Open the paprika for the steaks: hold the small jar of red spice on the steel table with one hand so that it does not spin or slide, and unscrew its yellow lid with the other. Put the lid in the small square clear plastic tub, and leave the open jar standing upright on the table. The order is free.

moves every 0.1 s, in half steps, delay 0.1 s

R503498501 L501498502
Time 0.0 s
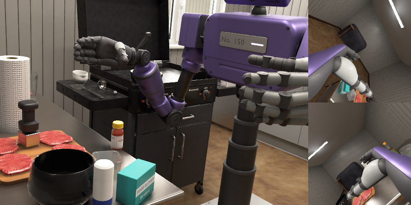C515 R448548608496504400404473503168t526482716i537682718m507683719r478684713l451681680e539652734 L561530447405496530530486594168t526518716i537318718m507317719r478316713l451319680e677634511

hold
Ri501500500m501500500r500482502l500496502
Ri503500500m502500500r501428488l503461511
Ri504500500m503500500r503397448l510407492
Rm503500500r504413407l513394444
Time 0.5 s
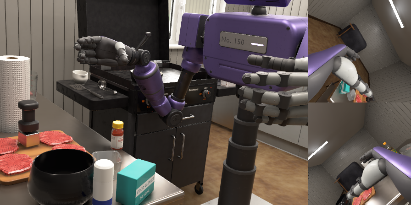C515 R448548608496504400404474503168t526482716i540682718m509683719r479609698l455634691e539652734 L561530447405496530530486594168t526518716i537318718m507317719r478316713l451319680e677634511

Rr503461420l509433421
Rr502493458l502481438
Rl500501476
Rr501500496l500503492
Rl501502495 Li499500500m500503500
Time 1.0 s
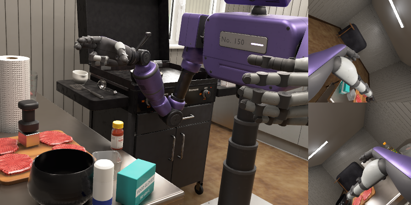C515 R448548608496504400404474503168t526481716i541682718m511683719r483570617l462567609e539652733 L561530447405496530530486594168t526518716i537318718m507317719r478316713l451319680e677634511

Li496500500m500534497r500518502l500504502
Li493500499m501577474r501572489l503539511
Li492500499m503594433r503603448l510593492
Li494499499m503567425r504587407l513606444
Lm503528447r504539419l509567421
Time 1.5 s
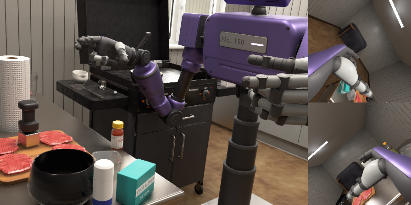C515 R448548608496504400404474503168t526481716i541682718m511683719r483570615l463569605e539652734 L561530447405496530530486594125t526519716i528318717m509418657r481423660l460414670e677634511

Ll502519438
Lm501502489r500500490l500499476
Lm500500492r500500497l500497492
L503498503r500500498l501498495
hold
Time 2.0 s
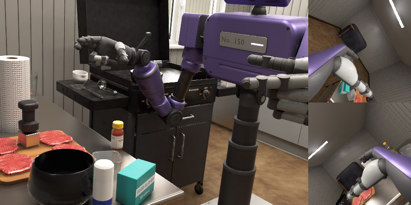C515 R448548608496504400404474503168t526481716i541682718m511683719r483570615l463569605e539652734 L561530447405496530530486594122t526519716i527317717m511424631r482430617l462432608e677634511

R501498502t500503501i501494501m500497500 L501498502t500497501i499511502
R496494491502500499500t500511502i501485501m500488500 L485500511497502497500t500489501i499519502l501500499
R489488476505500498500t500512502i500486501m500488500 L464502523493506494500t500489501i500517501
R489478461509500496500t500512501i500489500m500488500e420478464 L444504536490510492500t500487500i500513500
R493472451511500495500t500509500i500489500m500488500e399468462 L431506547484512490500t500488500i500513500
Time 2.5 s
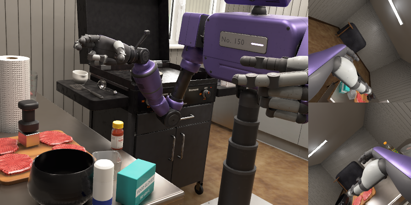C515 R446546602496507400403476502148t526494718i541666720m511670719r483570615l463569605e531650729 L553532452406502534534490594099t527506717i526338719m511424630r483430616l463431605e676632508

R498466448515502493500t500509499i500489500m500488500e402464435 L424504555482512489500t500487500i500514500
R505464443517502494500t500509499i500489500m500488500e409460412 L420508561481514487500t500487500i500513500
R519468441519500494500t500509500i500489500m500488500 L422508564481514487500t500488500i500513500
R533476441519500494500t500512500i500489500m500488500e416450426 L423508568478514486500t500488500i500513500
R541488446519500494500t500512500i500489500m500488500e417448459 L426508573476514487500t500488500i500512500
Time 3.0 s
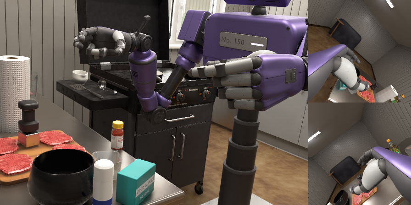C515 R448540588495520402402483501118t526507718i541650720m511653719r483570615l463569605e513642712 L533535467412519544545501589071t526488718i526358719m511424630r483430616l463431605e670627502

R546504452519500494500t500510500i500489500m500488500e441456461 L428510574476514487500t500489500i500510500
R547520459517498494500t500510500i500495500m500495500e473474460 L431512575476514487500t500489500i500505500
R547532463516496493500t500510500i500496500m500495500e479482479 L433514579474516486500t500490500i500503500
R546540470515496493500t500501500m500498500l500500499e475484503 L435514580472516486500t500501500i500501500
R543546478514496496500t500507499i500493499m500493499r499501497l501500496e482492515 L439514583472516486500t500497500i500508500m500500498r500500498l500500498
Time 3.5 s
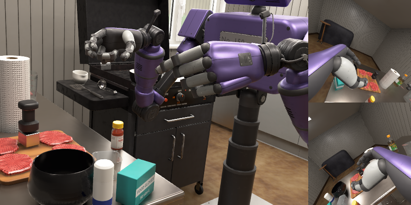C515 R460546576494535407401490502088t527524718i541638720m511640719r483570615l463569605e501633699 L514541489424542549559515579049t526471718i526369719m511424630r483430616l463431605e660618494

R540552482512496497500t500499500i500499500m500499500r499500500l501500499e501504511 L445518582472514486500t500499500i500501500m500500501r500500499l500500499
R537554481511496495500t500510499i500496499m500496499r500500498l501500498e514512507 L448518579471514489500t500495500m500500501r500500501
R535556484511498495500t499500500i500503500m500501500r500500502l500500502e520514504 L453520576471516489500i500499500m500500501r500500501
R530556484509498496500e522514505 L457520575471516489500t500490499i500509499m500500496r500499497l501500498
R527560483509498496500e524516509 L462524570470514487500t500497500i500501500m500500499r500499500l501500500
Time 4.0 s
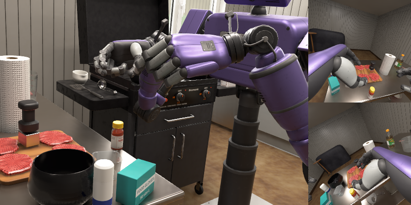C515 R470562571495544410400493503080t526529717i541635719m511636719r483570614l463569603e503635700 L499549510438565544573526563045t526469718i527371719m511424630r483430615l462431604e646608488

R524560480509498496500t500499500e523514507 L465526569468514488500i500498500m500500501r500500501
R518558476509498496500e510508513 L467526563469514490500
R515558475507500497500e497502517 L472526559471514489500l500500501
R510560474507500497500e490498518 L475528555471514489500i499499500
R509560472506500495500e490496516 L477532550469514490500
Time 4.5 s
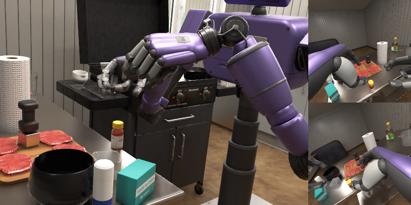C515 R475581564496551414400497503083t526527717i541637719m511637719r483571615l462569604e508639704 L490559527454584527584533542043t527466718i527371719m511424630r483430616l463431604e630596486

R506558471506500495500e498500510 L481532544469514490500
R506558471505500498500e510506502 L483532539469514490500
R503556472505500498500e513508499 L484532533471514489500
R501552473505500498500e512506497 L486530526472512491500
R503542477504500498500e509504496 L489526518476510491500
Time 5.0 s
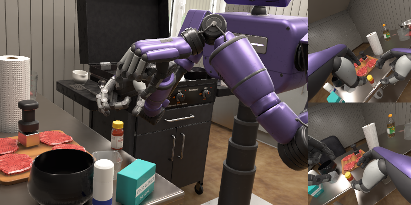C515 R475596556497555417400499503083t526527717i541637719m511637719r483571615l462569604e511640705 L486569535465593506591533523043t527466718i526370719m511424630r483430616l463431604e623589486

R502534481e506504495 L493522514481508493500
R502526486502502499500e504502494 L495514509485506496500
R502518490e504500494 L497510508490504498500
R503508497 L500504504496504500500
hold
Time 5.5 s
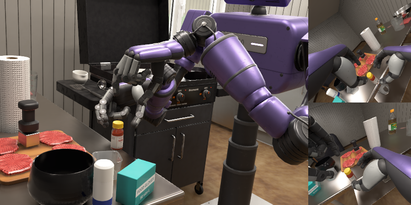C515 R475605552497557418400500504083t526527717i541637719m511637719r483571616l462569604e514642705 L484574536470595493594531512043t527466718i526370719m511424630r483430616l463431604e618584486

hold
hold
hold
hold
R503496501 L503496503
